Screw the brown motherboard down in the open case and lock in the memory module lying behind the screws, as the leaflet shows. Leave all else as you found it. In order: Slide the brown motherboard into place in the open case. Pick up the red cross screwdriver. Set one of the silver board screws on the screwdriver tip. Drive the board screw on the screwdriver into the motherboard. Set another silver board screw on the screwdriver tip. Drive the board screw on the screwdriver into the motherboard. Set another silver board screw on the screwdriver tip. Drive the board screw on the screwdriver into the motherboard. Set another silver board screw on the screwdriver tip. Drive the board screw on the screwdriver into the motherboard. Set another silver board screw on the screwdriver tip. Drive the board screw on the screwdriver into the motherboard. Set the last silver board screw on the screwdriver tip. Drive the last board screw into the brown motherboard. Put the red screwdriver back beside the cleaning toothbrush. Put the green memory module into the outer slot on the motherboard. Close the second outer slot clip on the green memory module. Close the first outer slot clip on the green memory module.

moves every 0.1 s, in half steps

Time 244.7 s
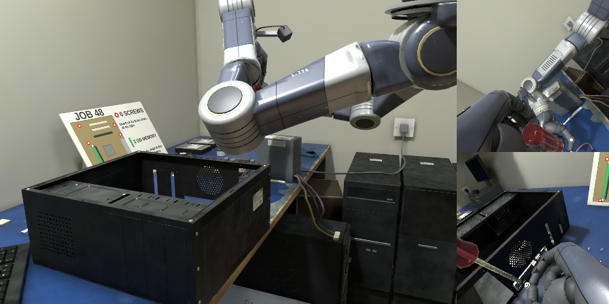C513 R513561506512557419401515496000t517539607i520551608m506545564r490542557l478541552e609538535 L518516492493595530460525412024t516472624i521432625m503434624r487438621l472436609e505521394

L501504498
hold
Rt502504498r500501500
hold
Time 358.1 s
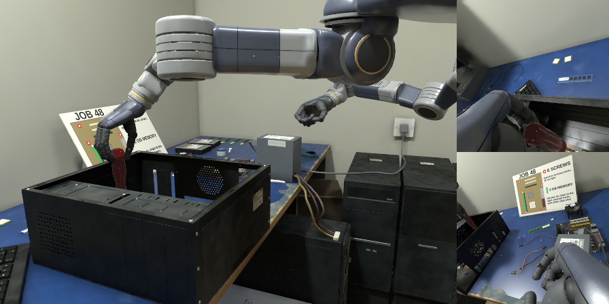C513 R569549556473556422408509538008t518530606i518564608m507543574r490540566l479540559e658530529 L435552462497600500592502539023t517472625i520432626m505436625r487441621l472439609e488494394

L506498501498396499500
L506496501499398497500
L508500502501398498500e493520609
L506500501499402497500e502512605
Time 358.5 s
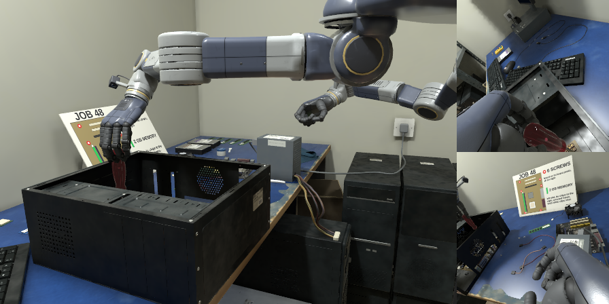C513 R569549556473556422408509538008t518530606i518564608m507543574r490540566l479540559e658530529 L436552462498600498537502593023t516472625i520432626m505436625r487441621l472439609e484497417

L506500501499410497500e507506603
Re497496501 L506504501500440500500e509500570
L506510501500478500500
L504510497
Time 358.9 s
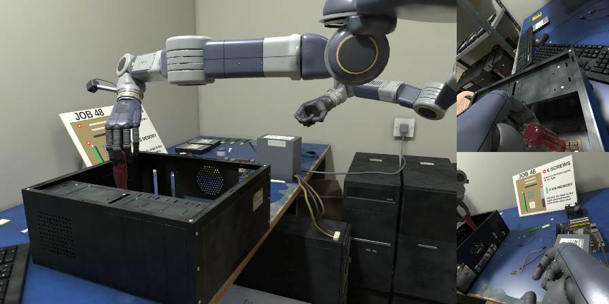C513 R569549556473556422408509538008t518530606i518564608m507543574r490540566l479540559e659530529 L436554463500600498502502600023t516472625i520432626m505436625r487441621l472439609e485498430

L504508497
hold
hold
hold
hold
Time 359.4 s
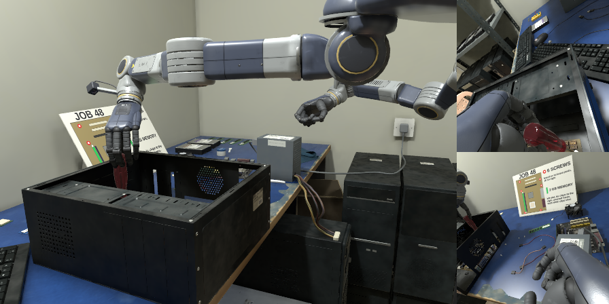C513 R569549556473556422408509538008t518530606i518564608m507543574r490540566l479540559e659530529 L436555463500600498503502600023t516472625i520432626m505436625r487441621l472439609e485499430

L504500497
L504502497
L503502499
L503502499
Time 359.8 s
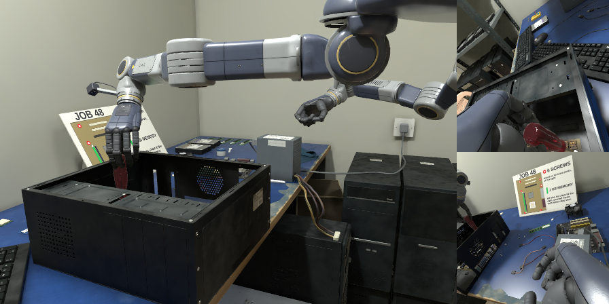C513 R569549556473556422408509538008t518530606i518564608m507543574r490540566l479540559e659530529 L436556462500600498503502600023t516472625i520432626m505436625r487441621l472439609e485499430

hold
L504502497
hold
L501504498
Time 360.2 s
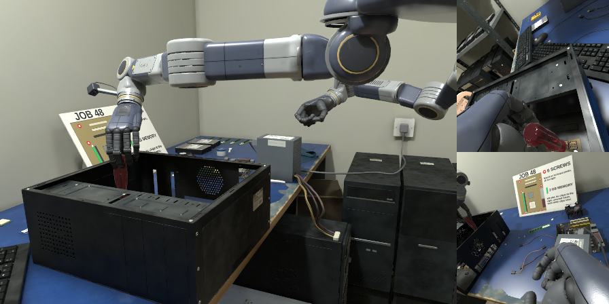C513 R569549556473556422408509538008t518530606i518564608m507543574r490540566l479540559e659530529 L436556462500600498503502600023t515472625i520432626m505436625r487441621l472439609e485499430

hold
L503502499
hold
L503498499
L503494499t504472490m500506498
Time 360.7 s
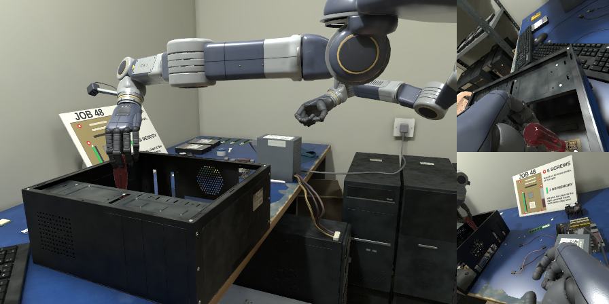C513 R569549556473556422408509538008t518530606i518564608m507543574r490540566l479540559e659530529 L436556462500600498503502600023t515472625i520432626m505436625r487441621l472439609e485499431

hold
hold
hold
hold
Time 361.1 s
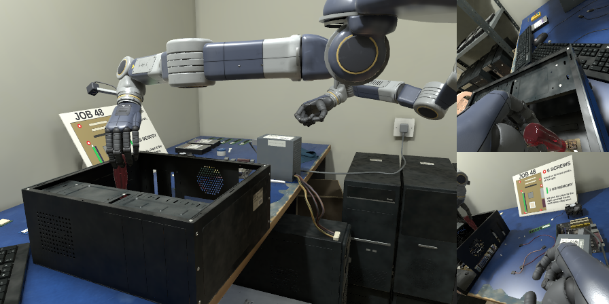C513 R569549556473556422408509538008t518530606i518564608m507543574r490540566l479540559e659530529 L436556463500600498503502600023t516472625i520432626m504436625r487441621l472439609e485499431

L503496499
hold
Lt502473490m500505498
hold
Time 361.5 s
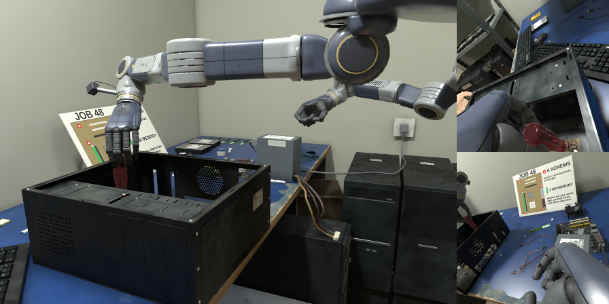C513 R569549556473556422408509538008t518530606i518564608m507543574r490540566l479540559e659530529 L436555463500600498503502600023t516472625i520432626m504436625r487441621l472439609e485499431

hold
L502498496
L502500496
hold
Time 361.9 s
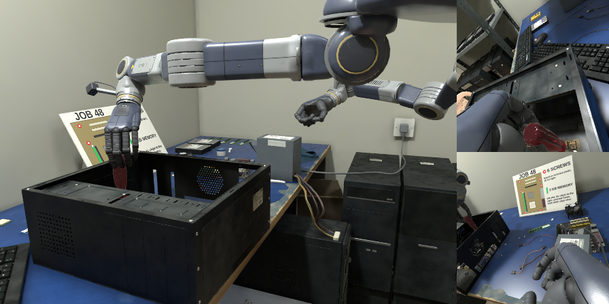C513 R569549556473556422408509538008t518530606i518564608m507543574r490540566l479540559e659530529 L435556462500600498503502600023t516472625i520432626m504436625r487441621l472439609e485499431

L503502499
L503502499
hold
L504500497t503472490
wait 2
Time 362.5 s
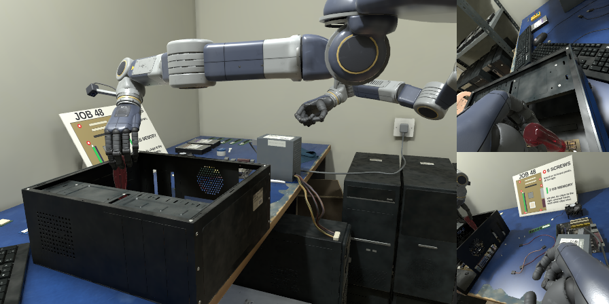C513 R569549556473556422408509538008t518530606i518564608m507543574r490540566l479540559e659530529 L435556462500600498503502600023t516472625i520432626m504436625r487441621l472439609e485500431

hold
L504500497499536502500
Re494498503 L505500496501574503500e490484427
L505500494502588501500
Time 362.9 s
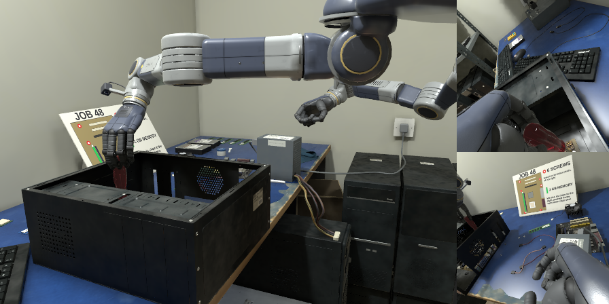C513 R569549556473556422408509538008t518530606i518564608m507543574r490540566l479540559e659530529 L435556462498600498538502593023t516472625i520432626m504436625r487441621l472439609e484498422

L505500494500590500500
L503500495500590500500e506482415
L502502496500590500500
L502500496500590500500e518482413
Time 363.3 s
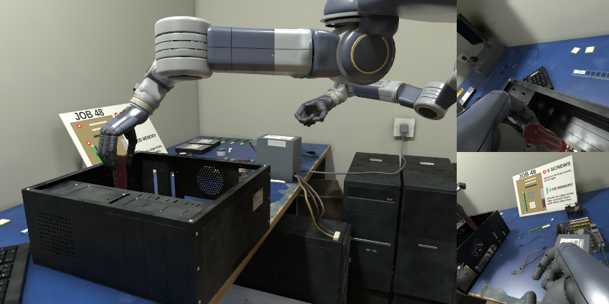C513 R569549556473556422408509538008t518530606i518564608m507543574r490540566l479540559e659530529 L436556462498600500588502547023t516472625i520432626m504436625r487441621l472439609e485494402

L502500496500590500500
L499502497500590500500e527496422
L499500497502590501500t502472490
L499502497502584501500
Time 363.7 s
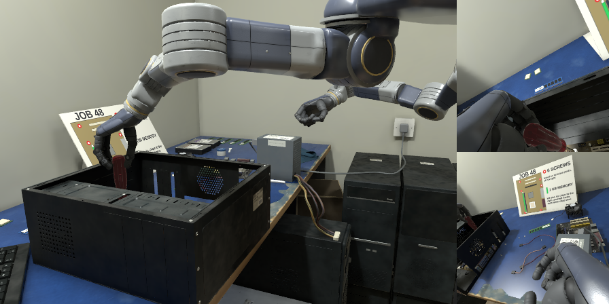C513 R569549556473556422408509538008t518530606i518564608m507543574r490540566l479540559e659530529 L435556461498600501598502480023t516472625i520432626m504436625r487441621l472439609e492492384

L500502500500578500500e522500457
L498502499500574500500
L496502498501570498500
L496500498501566498500e505538491
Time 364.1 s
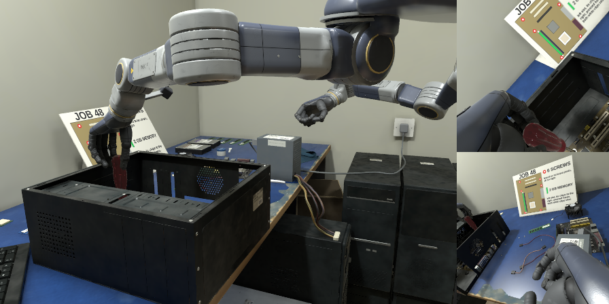C513 R569549556473556422408509538008t518530606i518564608m507543574r490540566l479540559e658530529 L435557462499600502572502431023t515472625i520432626m504436625r487441621l472439609e496495377

L498500499500566500500
L500500500500568500500
L500500500502574501500e489574535
L502500501500582500500
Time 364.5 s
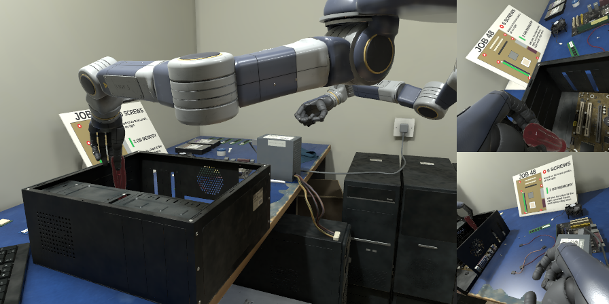C513 R569549556473556422408509538008t518530606i518564608m507543574r490540566l479540559e658530529 L434557462500600503526503403023t515472625i520432626m504436625r487441621l472439609e495508380

L502502501500588500500
L501502503500590500500
L503500504500580500500
L504500502499546502500
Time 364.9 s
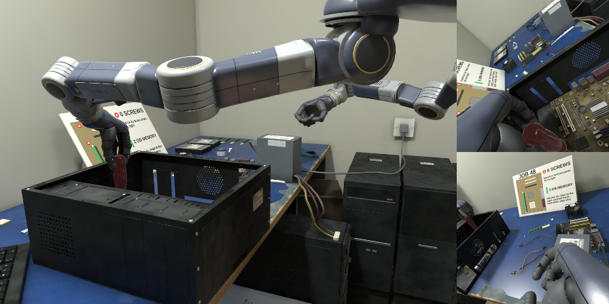C513 R569549556473556422408509538008t518530606i518564608m507543574r490540566l479540559e658530529 L434557463502600503466504406023t515472625i520432626m504436625r487441621l472439609e487509398

hold
hold
hold
L503492499
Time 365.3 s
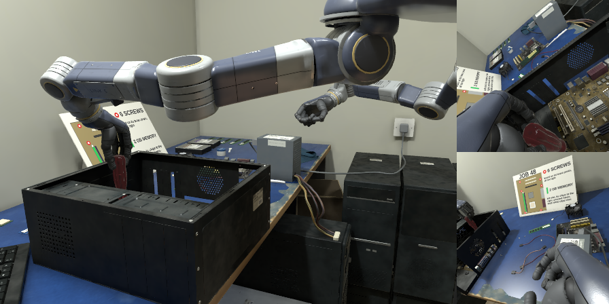C513 R569549555473556422408509538008t518530606i518564608m507543574r490540566l479540559e659530529 L435557462501600503464503407023t515472625i520432626m504436625r487441621l472439609e487509400

L502484501498494499500
L501478498498460499500e514496451
L503476495499426502500e529500409
L505482491502410501500e535498408
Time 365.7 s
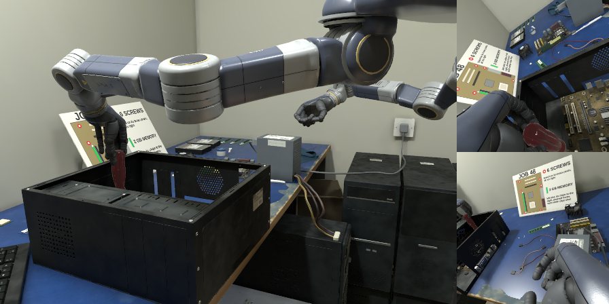C513 R569549556473556422408509538008t518530606i518564608m507543574r490540566l479540559e659530529 L434553462501600502500502400023t515472625i520432626m504436625r487441621l472439609e490508390

L505490494502408501500
L505496498502414501500
L504498500502422501500
L504498500501426498500
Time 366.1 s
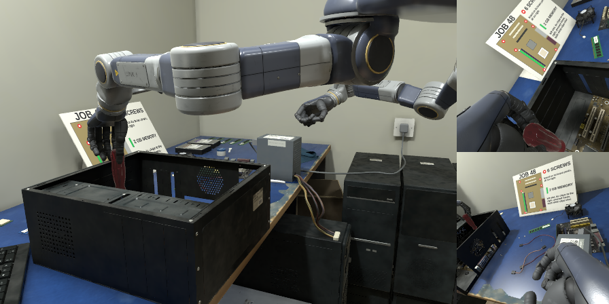C513 R569549556473556422408509538008t518530606i518564608m507543574r490540566l479540559e658530529 L434553462499600502560502420023t515472625i520432626m504436625r487441621l472439609e496504377

L505496498501428498500
L505496498502428501500
L505498498500426500500
L505498498500418500500
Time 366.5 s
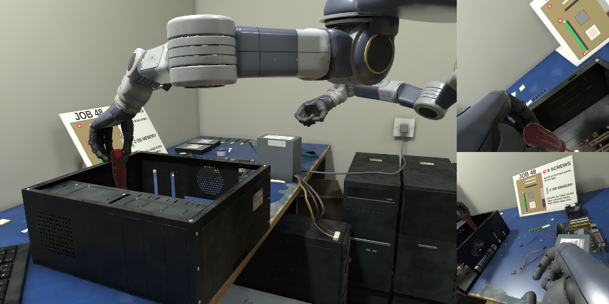C513 R569549556473556422408509538008t518530606i518564608m507543574r490540566l479540559e659530529 L435553461498600501593502465023t515472625i520432626m504436625r487441621l472439609e495496378

L504498500500410500500
L504498502500404500500e464490578
L502496501500400500500
L504496500500398500500e468500605
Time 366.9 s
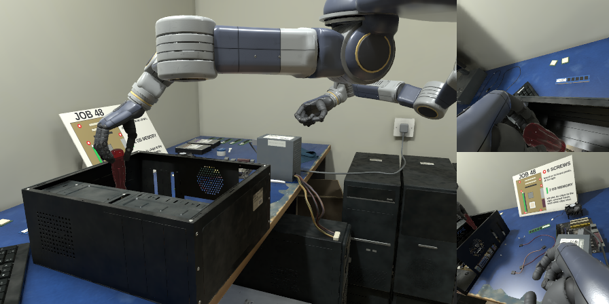C513 R569549556473556422408509538008t518530606i518564608m507543574r490540566l479540559e658529529 L435553462497600501593503536023t515472625i520432626m504436625r487441621l472439609e488494393

L506498501499398497500
L506496501499398497500e484512609
L508498502499398497500
L506500501499402497500
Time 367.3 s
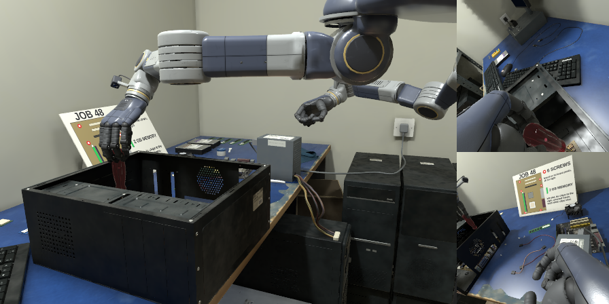C513 R569549556473556422408509538008t518530606i518564608m507543574r490540566l479540559e659530529 L435552462498600499541502591023t515472625i520432626m504436625r487441621l472439609e484497416

L506502501499408497500e507514603
L506504501500432500500e508498581
L506510501500470500500
L504510497500494500500
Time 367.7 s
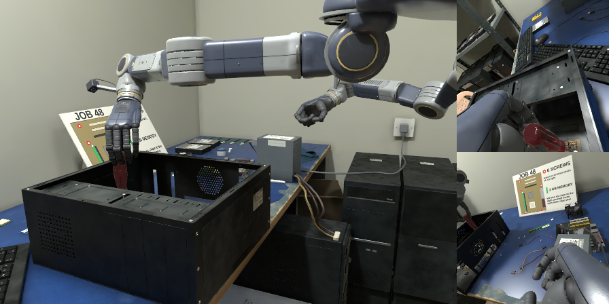C513 R569549556473556422408509538008t518530606i518564608m507543574r490540566l479540559e659529529 L436554463500600498502502600023t515472625i520432626m504436625r487441621l472439609e485498430

L504508497
L504504497
hold
hold
hold
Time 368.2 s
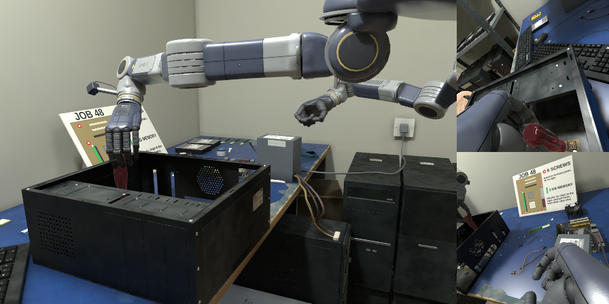C513 R569549556473556422408509538008t518530606i518564608m507543574r490540566l479540559e659529529 L436556463499600498502502600023t515472625i520432626m504436625r487441621l472439609e485499431

L501498498
L499498497
L502500496
L504502497
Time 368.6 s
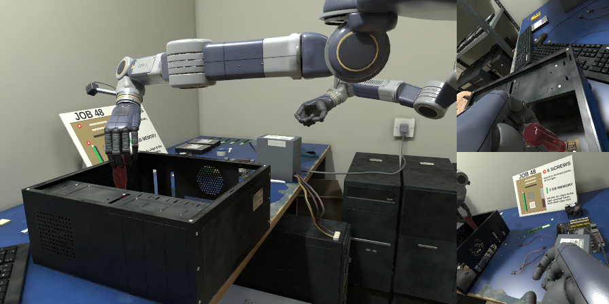C513 R569549556473556422408509538008t518530606i518564608m507543574r490540566l479540559e659529529 L435556462499600498503502600023t515472625i520432626m504436625r487441621l472439609e485499431

L503502499
L503500499
hold
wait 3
L503500499
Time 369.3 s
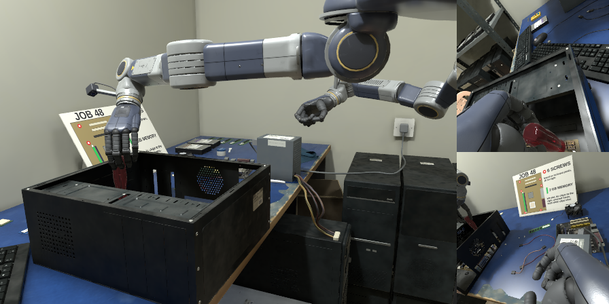C513 R569549556473556422408509538008t518530606i518564608m507543574r490540566l479540559e659529529 L435556462499600498503502600023t515472625i520432626m504436625r487441621l472439609e485500431

hold
hold
L505500498499536502500
L505502498499574502500
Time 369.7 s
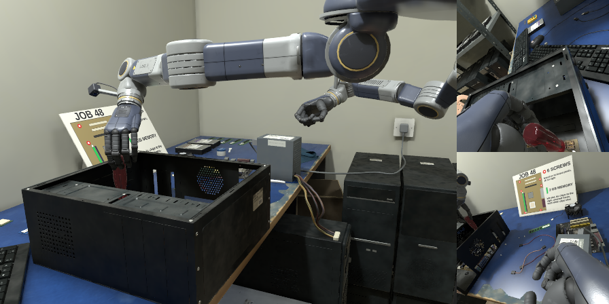C513 R569549556473556422408509538008t518530606i518564608m507543574r490540566l479540559e659529529 L435556463499600497514503599023t515472625i520432626m504436625r487441621l472439609e485500428

L505502494500588500500e493486413
L505502494500590500500t504472490i500524491e499478411
L505502496500590500500e503480411
L504502497500592500500
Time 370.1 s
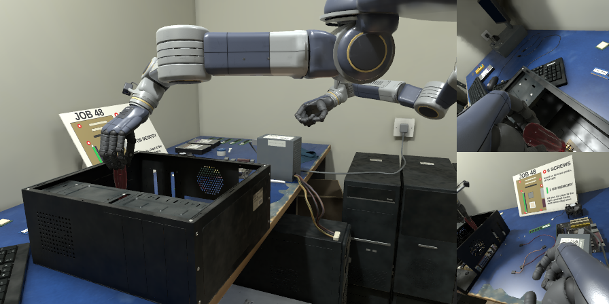C513 R569549556473556422408509538008t518530606i518564608m507543574r490540566l479540559e659529529 L436557462497600499573503569023t515472625i521433626m504436625r487441621l472439609e485496408

L501502498500592500500
L502502496500592500500t504471490e524494411
L500502496500592500500
Re499498502 L500502496500590500500e531498424
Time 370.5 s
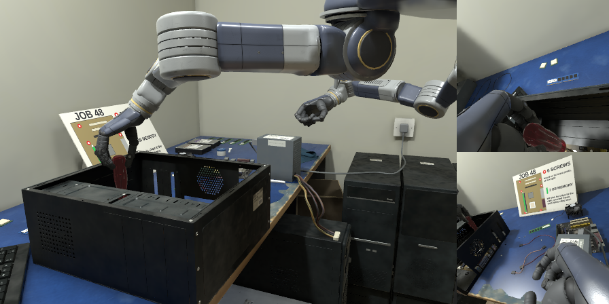C513 R569549556473556422408509538008t518530606i518564608m507543574r490540566l479540559e658528529 L435557462497600500600503505023t515472625i522433626m504436625r487441621l472439609e490494388

L501502498503584499500
Re499498502 L501502498503580499500e524496454
L501502498500574500500
L499502497499568502500
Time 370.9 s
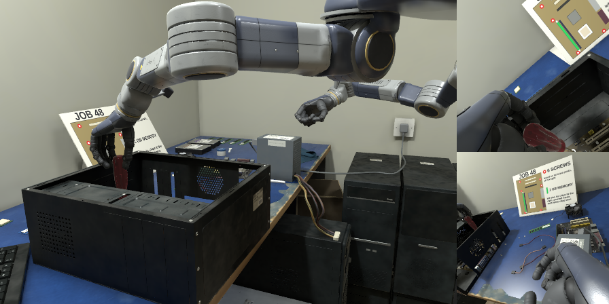C513 R569549556473556422408509538008t518530606i518564608m507543574r490540566l479540559e659528529 L435557462499600502585502447023t515472625i522433626m504436625r487441621l472439609e495494378

L498502499502566501500t505472490
L499502497502566501500
L499500497500568500500
L500502500500572500500
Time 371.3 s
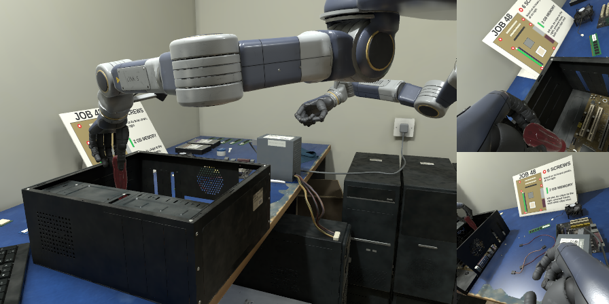C513 R569549556473556422408509538008t518530606i518564608m507543574r490540566l479540559e659528529 L435557462499600502548502412023t515472625i522433626m504436625r487441621l472439609e496503377

L501502503501582498500
L502502501501588498500
L504502502500592500500e460498594
L504502502500584500500
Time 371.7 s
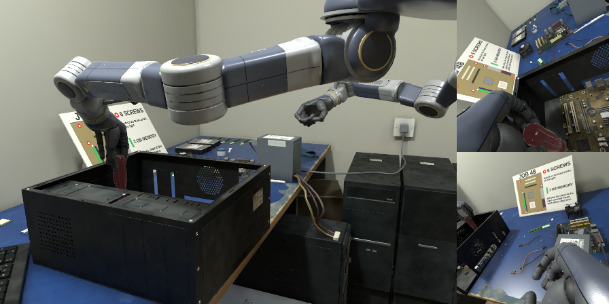C513 R569549556473556422408509538008t518530606i518564608m507543574r490540566l479540559e659528529 L435557462501600503485503401023t515472625i522433626m504436625r487441621l472439609e489508392

L504500502500548500500t505471490
L504500500500516500500
hold
hold
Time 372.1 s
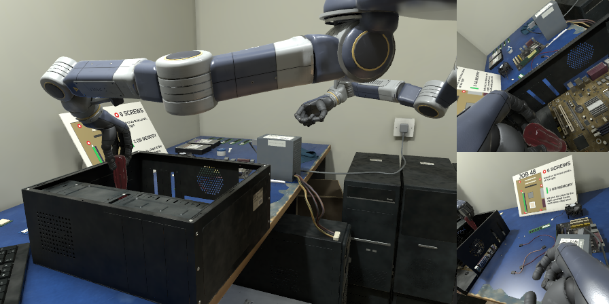C513 R569549556473556422408509538008t518530606i518564608m507543574r490540566l479540559e659528529 L435557463502600503463503407023t515472625i522433626m504436625r487441621l472439609e487507400

L503494499
L503486499498492499500
L503478499500460500500
L504476497500426500500e531500410
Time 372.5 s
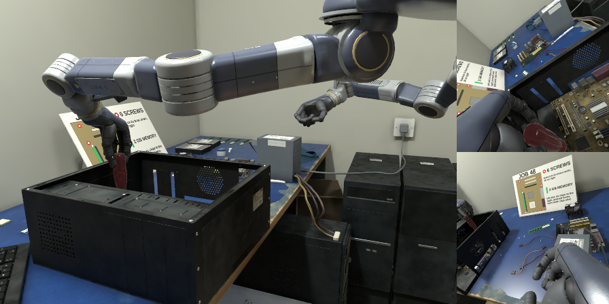C513 R569549556473556422408509538008t518530606i518564608m507543574r490540566l479540559e659528529 L434555463501600502476502403023t516472625i522433626m504436625r487441621l472439609e488507395

L505482494501412498500e535494410
L505490494503410499500e532480426
L505494498502416501500e527470444
L504496500502426501500
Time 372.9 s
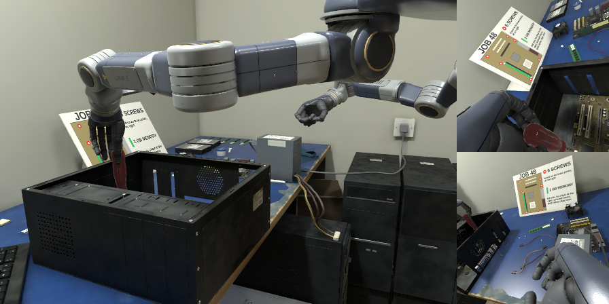C513 R569549555473556422408509538008t518530606i518564608m507543574r490540566l479540559e659528529 L435553462500600503534503406023t516472625i522433626m504436625r487441621l472439609e495503378

L504498500500432500500
L505498498500432500500
L505498498503432499500
L505498498503432499500
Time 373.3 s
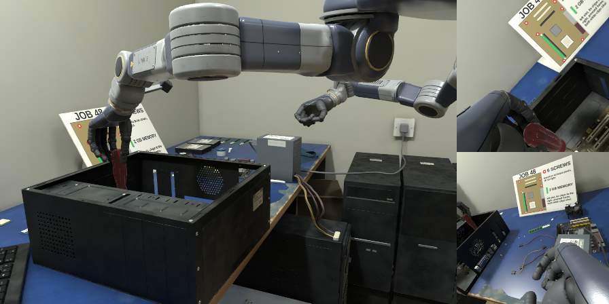C513 R569549556473556422408509538008t518530606i518564608m507543574r490540566l479540559e659528529 L435553462498600503581503441023t516472625i522433626m504436625r487441621l472439609e496493376

L504496500500428500500
L504496500500418500500
L504498502500412500500e467492568
L502498501500404500500e465494585
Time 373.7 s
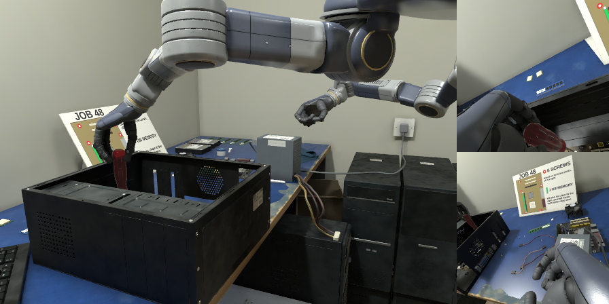C513 R569549556473556422408509538008t518530606i518564608m507543574r490540566l479540559e659528529 L435553462497600502600503497023t516472625i522433626m504436625r487441621l472439609e491489386

L503498499500400500500
L504498500499398497500e471508607
L506496501499398497500
L506498501499398497500
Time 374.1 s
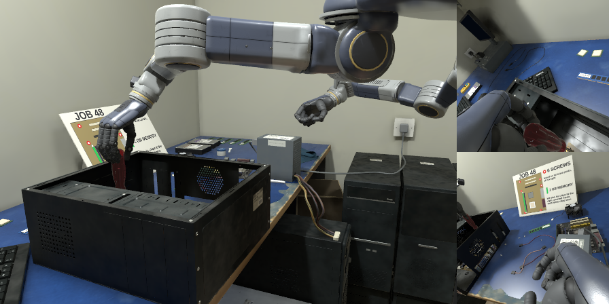C513 R569549556473556422408509538008t518530606i518564608m507543574r490540566l479540559e659528529 L435552462496600500574503567023t516472625i522433626m504436625r487441621l472439609e485490407

L506500501499398497500e496524608
L506500501499402497500
L506500501500414500500
L507506499500448500500
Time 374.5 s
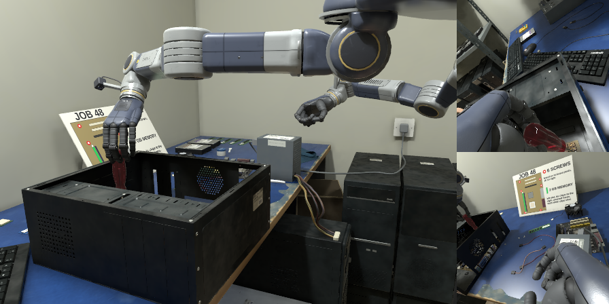C513 R569549556473556422408509538008t518530606i518564608m507543574r490540566l479540559e659528529 L435553463498600498510502599023t516472625i522433626m504436625r487441621l472439609e485496428

L505512498
L504510497500498500500
L504506497
L503502499
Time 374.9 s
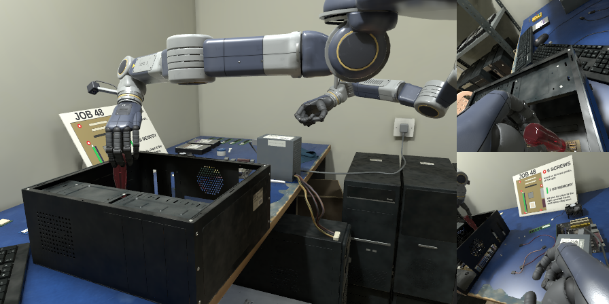C513 R569549556473556422408509538008t518530606i518564608m507543574r490540566l479540559e659528529 L436555463499600497502503600023t516472625i522433626m504436625r487441621l472439609e485498431

hold
hold
hold
L505498498
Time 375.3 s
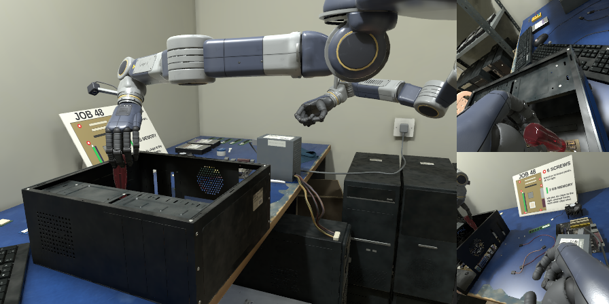C513 R569549556473556422408509538008t518530606i518564608m507543574r490540566l479540559e659528529 L436556463499600497502503600023t516472625i522433626m504436625r487441621l472439609e485498431

L507500499
hold
L504500500
L503502499
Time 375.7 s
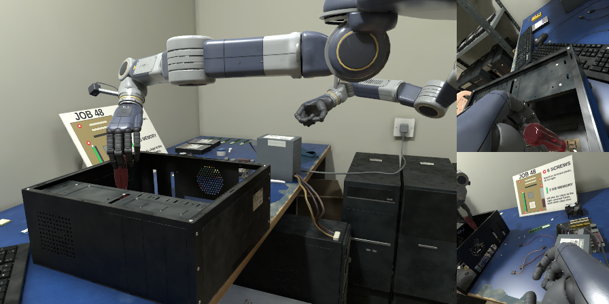C513 R569549556473556422408509538008t518530606i518564608m507543574r490540566l479540559e659528529 L436556463499600497502503600023t516472625i522433626m504436625r487441621l472439609e485498431

hold
L504500497
hold
hold
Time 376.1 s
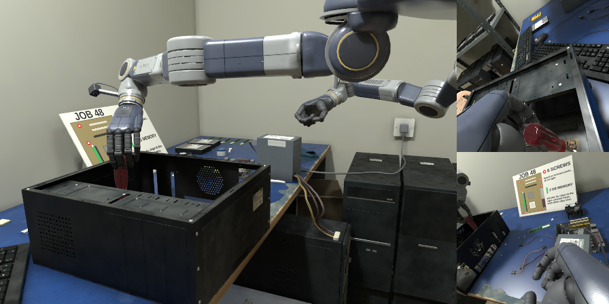C513 R569549556473556422408509538008t518530606i518564608m507543574r490540566l479540559e659528529 L436557463499600497502503600023t516472625i522433626m504436625r487441621l472439609e485498431

L502500496501536498500e494486468
L501500494503574499500
L503500490501588498500
L502500492500590500500e500478419
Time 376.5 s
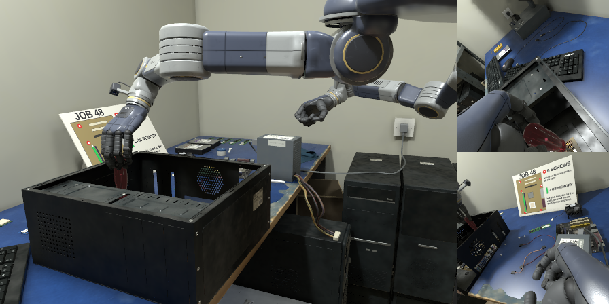C513 R569549556473556422408509538008t518530606i518564608m507543574r490540566l479540559e659529529 L436557462499600499546502589023t516472625i522433626m504436625r487441621l472439609e484495418

L500500496500590500500e506480415
L502500496500590500500
L501500498500590500500e518484414
L501500498502590501500
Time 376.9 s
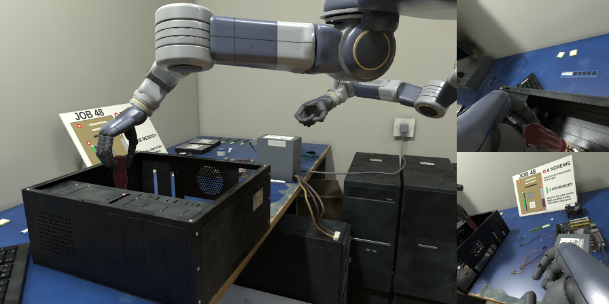C513 R569549556473556422408509538008t518530606i518564608m507543574r490540566l479540559e659528529 L436557462498600500595502530023t516472625i522433626m504436625r487441621l472439609e486490398

L501500498502590501500t505471489m501504499e527500417
L499500497500590500500
L499502497500584500500e528504442
L498502499503578499500e521498459
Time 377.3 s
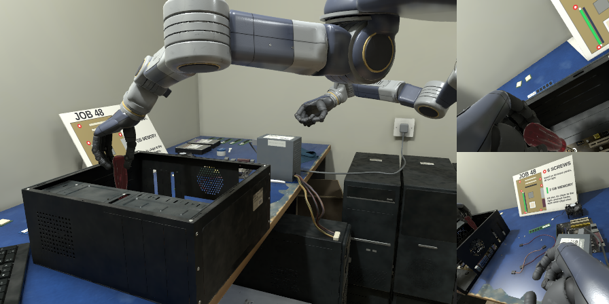C513 R569550555473556422408509538008t518530606i518564608m507543574r490540566l479540559e659529529 L435557462498600501594502465023t517472625i522433626m505436625r487441621l472439609e493490382

L498500499501572498500
L496500498500566500500
L498500499502564501500
L500500500503566499500
